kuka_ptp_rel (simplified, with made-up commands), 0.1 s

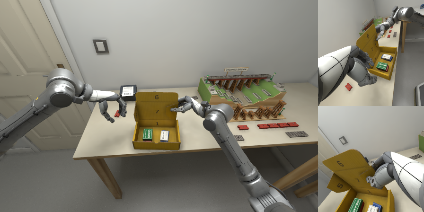R joints 19 23 -16 118 45 -55 59, 640 -83 1020, 7 87 -48, 100 -4 7, 2, tips 18 43 132, 25 60 134, 8 61 134, -11 63 130. L joints 37 56 -24 128 80 -74 20, 545 169 1065, -16 -20 -97, -67 74 -4, 34, tips 14 -26 134, 25 -76 135, 7 -76 136, -11 -77 131. Torso joints 774. Base. Camera 137 -1 1481, 75 -2 -66, -2 -100 0

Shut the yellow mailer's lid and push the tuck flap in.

R: PTP_REL {A1 0.00, A2 -0.02, A3 -0.01, A4 0.05, A5 -0.05, A6 -0.03, A7 0.03}
R: GRIP(0.0)
L: PTP_REL {A1 1.47, A2 -0.83, A3 0.36, A4 -2.37, A5 0.72, A6 0.00, A7 2.40}
L: GRIP(35.2)
